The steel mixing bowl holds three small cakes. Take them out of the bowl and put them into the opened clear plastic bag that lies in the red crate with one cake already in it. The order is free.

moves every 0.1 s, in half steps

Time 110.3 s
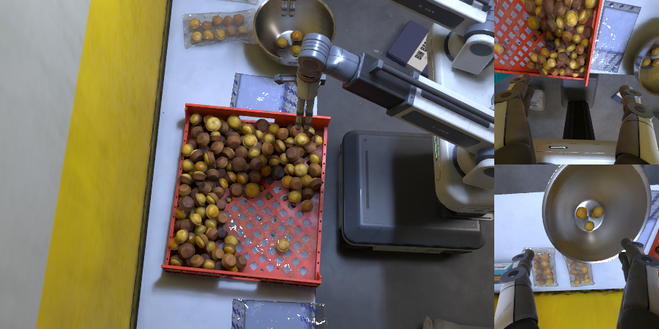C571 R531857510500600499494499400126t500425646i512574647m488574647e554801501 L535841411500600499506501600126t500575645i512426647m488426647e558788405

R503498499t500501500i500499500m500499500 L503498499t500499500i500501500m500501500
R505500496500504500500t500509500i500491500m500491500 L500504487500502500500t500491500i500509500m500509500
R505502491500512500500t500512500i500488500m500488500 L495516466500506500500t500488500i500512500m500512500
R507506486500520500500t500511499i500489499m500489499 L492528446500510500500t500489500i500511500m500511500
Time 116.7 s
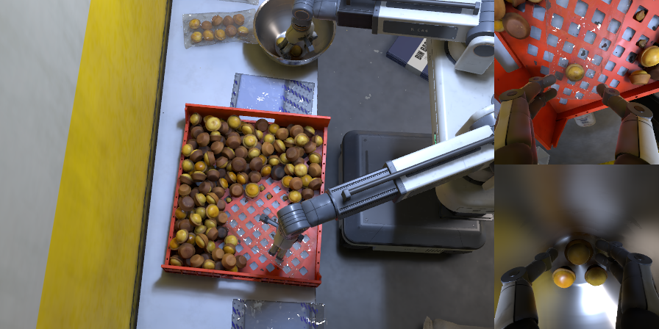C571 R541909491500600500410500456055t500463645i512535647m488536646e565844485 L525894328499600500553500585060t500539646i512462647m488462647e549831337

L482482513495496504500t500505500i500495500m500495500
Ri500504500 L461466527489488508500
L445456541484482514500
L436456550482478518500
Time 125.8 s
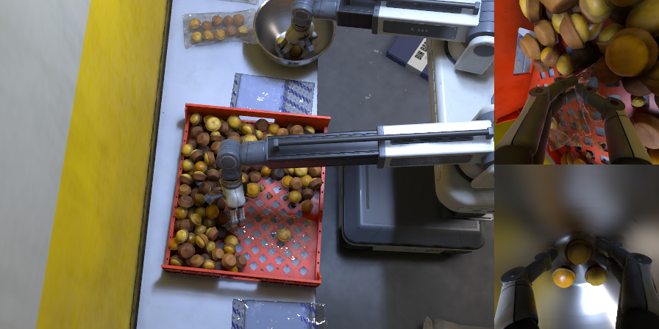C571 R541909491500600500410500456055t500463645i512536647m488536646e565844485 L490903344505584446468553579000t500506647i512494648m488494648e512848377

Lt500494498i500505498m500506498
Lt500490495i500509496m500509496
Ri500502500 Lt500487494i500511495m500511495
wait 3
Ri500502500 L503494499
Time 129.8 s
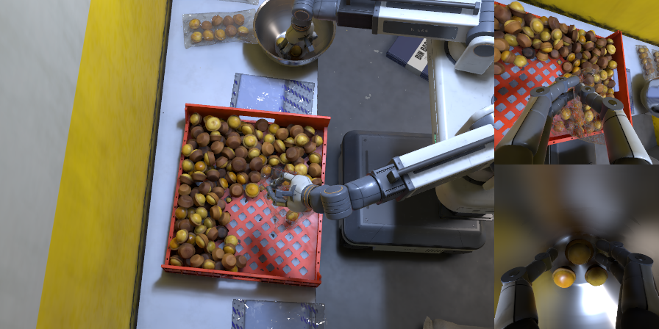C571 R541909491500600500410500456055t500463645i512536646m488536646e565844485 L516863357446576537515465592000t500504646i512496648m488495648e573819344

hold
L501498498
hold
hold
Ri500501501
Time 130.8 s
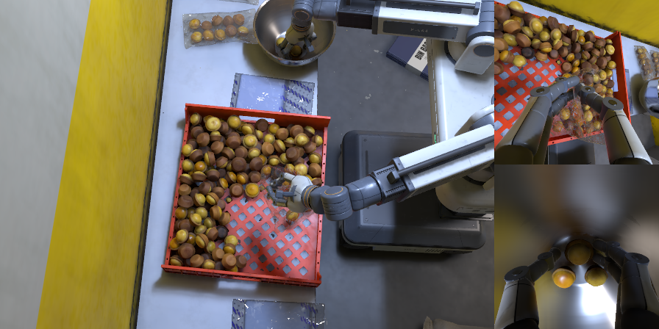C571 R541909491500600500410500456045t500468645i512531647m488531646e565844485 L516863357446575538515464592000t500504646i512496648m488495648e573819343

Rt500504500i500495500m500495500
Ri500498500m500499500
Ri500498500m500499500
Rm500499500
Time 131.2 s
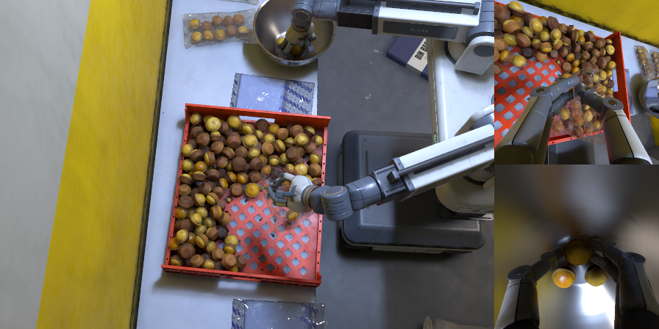C571 R541909491500600500410500456038t500472645i512527647m488528646e565844485 L516863357446575538515464592000t500504646i512496648m488495648e573819343

hold
hold
hold
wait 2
R500496500
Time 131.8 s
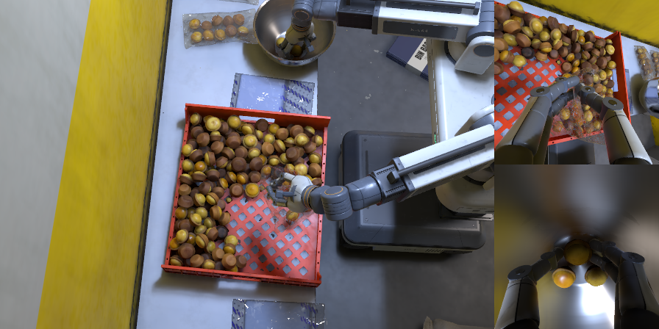C571 R541909491500600500410500456037t500472645i512526647m488527646e565844485 L516863357446575538515464592000t500504646i512496648m488495648e573819343

R500474500
R500446500
R502418501
R502402501
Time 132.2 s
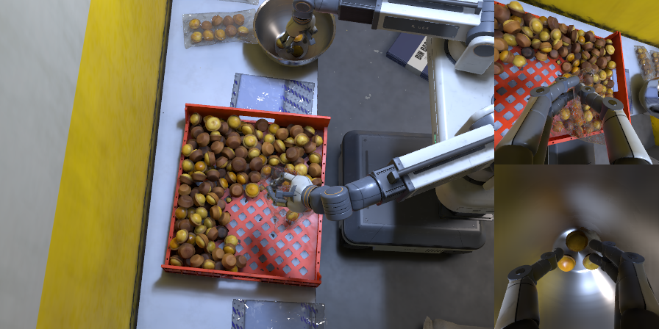C571 R541897491500600500410500456037t500472645i512526647m488527646e565836485 L516863357446575538515464592000t500504646i512496648m488495648e573819343

R500392500
R499390497
R497392485496504498500
R492398471493508496500
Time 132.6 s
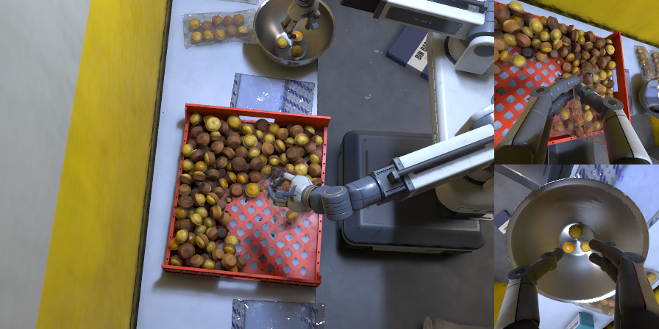C571 R540874489501600499409500458037t500472645i512526647m488527646e564818484 L516863357446575538515464592000t500504646i512496648m488495648e573819343

R485410451490514493500
R479424433486518488500
R476442417482522486500
R473460409481524485500
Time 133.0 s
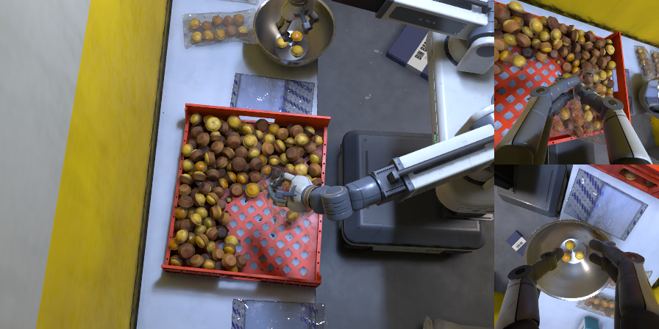C571 R536861476507599490405503468037t500472645i512526647m488527646e556805478 L516863357446575538515464592000t500504646i512496648m488495648e573819343

R472472402478526486500
R473476400476526485500
R472476402476526485500
R472478402479526484500
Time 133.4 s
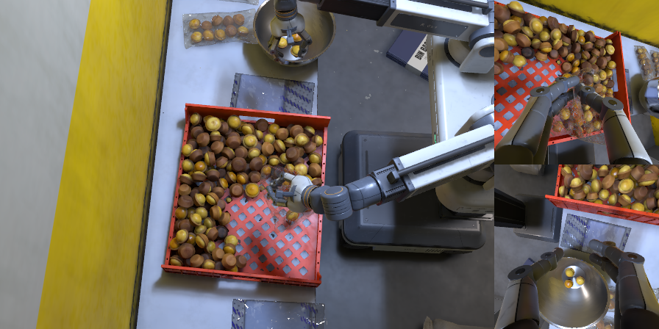C571 R530855452515594470401512488037t500472645i512526647m488527646e546803470 L516863357446575538515464592000t500504646i512496648m488495648e573819343

R473478400479526484500
R473480400478524486500
R475482401479524489500
R476484399481522490500
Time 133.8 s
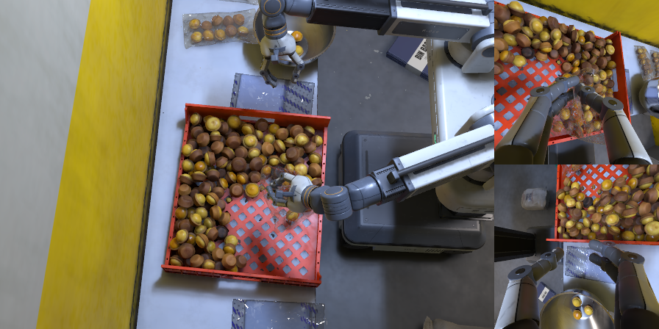C571 R524851430517587454402521503037t500472645i512526647m488527646e538803460 L516863357446575538515464592000t500504646i512496648m488495648e573819343

R480486397483518489500
R481488398485516490500
R482490396488514494500
R485494395491512495500
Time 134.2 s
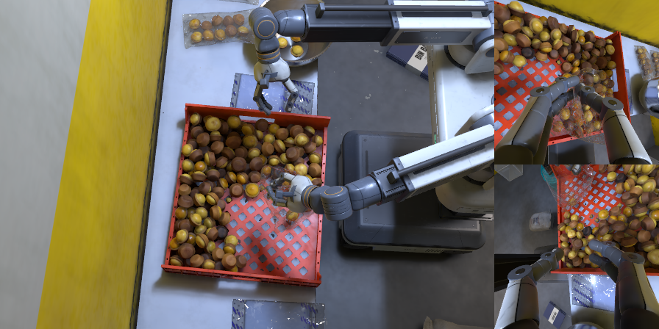C571 R519849408518581445405529511037t500472645i512526647m488527646e533804447 L516863357446575538515464592000t500504646i512496648m488495648e573819343

R487498396493508496500
R488500397494506499500
R491500409
R495500427
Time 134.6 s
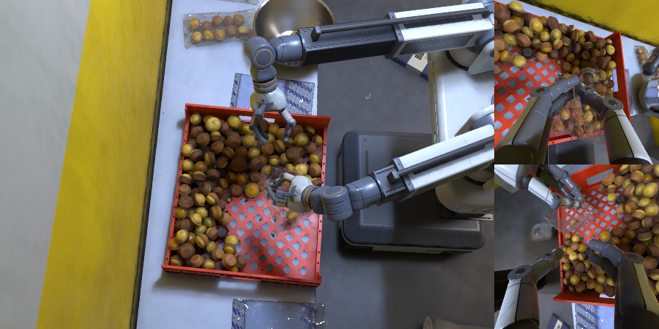C571 R517849387517579442406530513037t500472645i512526647m488527646e530805430 L516863357446575538515464592000t500504646i512496648m488495648e573819343

R497500458
R501500485
hold
hold
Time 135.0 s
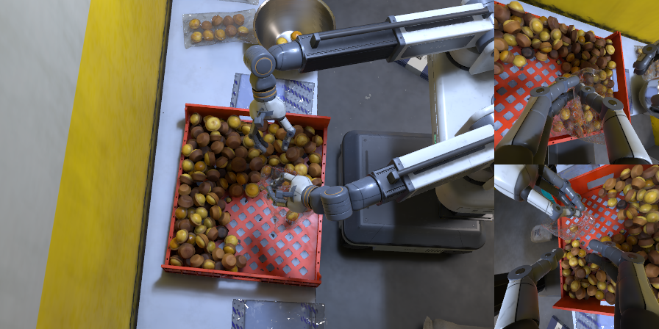C571 R516849383517579442406530513037t500472645i512526647m488527646e530805425 L516863357446575538515464592000t500504646i512496648m488495648e573819343

hold
hold
R499506511496504495500t500502500i500499500m500499500 L498502512496506495500
R499518520490508493500i500498500 L495508527490510493500
R500526527487512491500t500503500i500496500m500497500 L491512534487512491500
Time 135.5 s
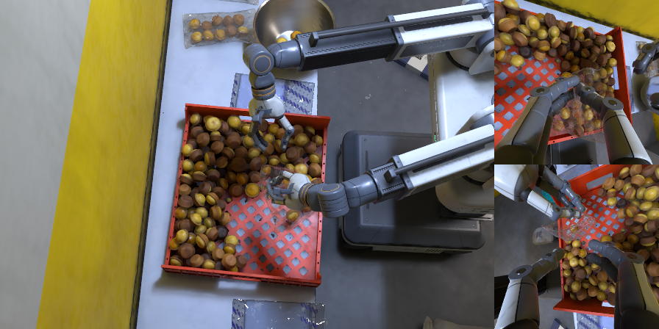C571 R516851384517578440407532515035t500473645i512526647m488526646e529808429 L516864359449577538517466592000t500504646i512496648m488495648e570818345

R501528528485512490500i500498500m500499500 L493514535485512490500
R501530528485512490500i500498500m500499500 L493514535485512490500
R502532526487512491500t500501500 L494514533487512491500
R504530527487512491500t500502500i500498500m500499500 L494514533487512491500
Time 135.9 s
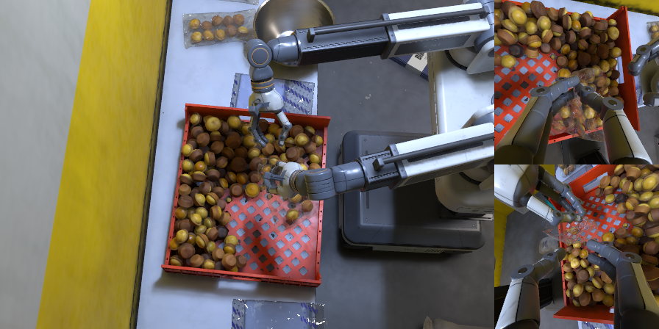C571 R516857390517570430411541519031t500475645i512523647m488525646e530818438 L514867366457584534523474594000t500504646i512496648m488495648e564818353

R506530528485512490500t500501500i500499500m500497500 L497516532487512491500
R506528523487512491500t500502500i500498500m500499500 L497516532487510491500
R506524519490510493500t500501500i500500499m500498500 L500514527489510492500
R503512511t500499500i500501500 L501506516493506496500
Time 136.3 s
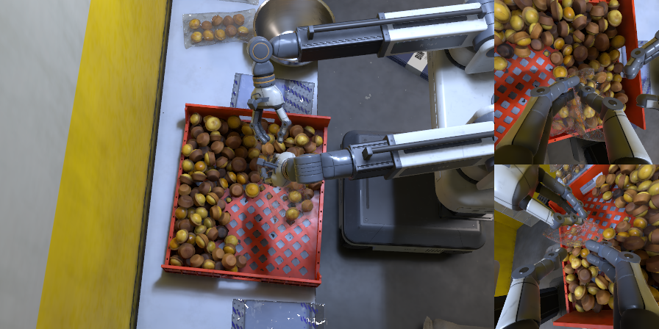C571 R516864395515561422416549522027t500478645i512521647m488523646e532828446 L513872373467590528530482594000t500503646i512496648m488495648e558818360

R503502504498502499500t500499500i500501500
hold
L502498501500500500500
R500498500t500496500i500505500m500505500 L502498501
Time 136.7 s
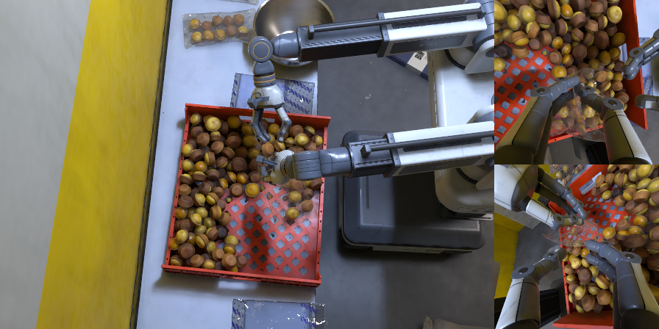C571 R517865395515560421416550523028t500477645i512522646m488522646e533828446 L513872373467591527531483594000t500503646i512496648m488495648e558818361

R492504498t500487500i500513500m500513500
R485510494t500487500i500513500m500513500
R480514492
R481514490
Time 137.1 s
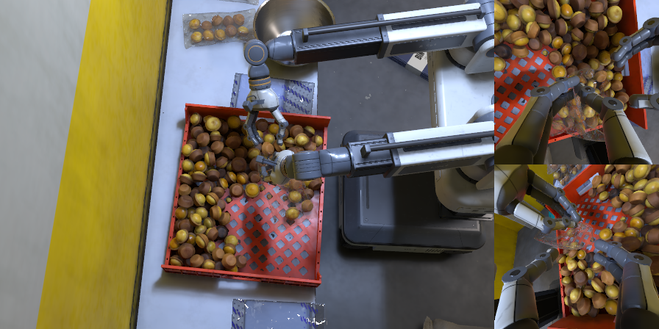C571 R513868394515560421417550523054t500464645i512535647m488535646e529830445 L513872373467591527531483594000t500503646i512496648m488495648e558818361

R481516490
R482516491
R484516487
R490516484
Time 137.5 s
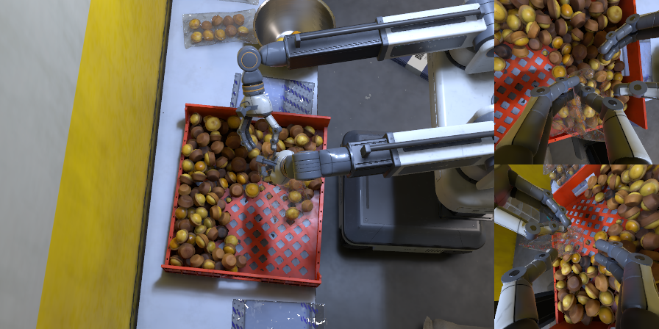C571 R509872392515560421416550522055t500463645i512536647m488536646e525834443 L513872373467591527531483594000t500503646i512496648m488495648e558818361

R497516480
R501516480
R506518480
R509518482
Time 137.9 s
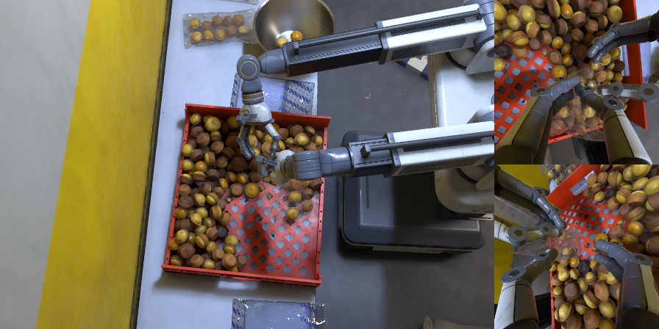C571 R509876387515560421416550523055t500463645i512536647m488536646e525837440 L513872373467591527531483594000t500503646i512496648m488495648e558818361

R509518482
R510518485
R513518496
R513516509
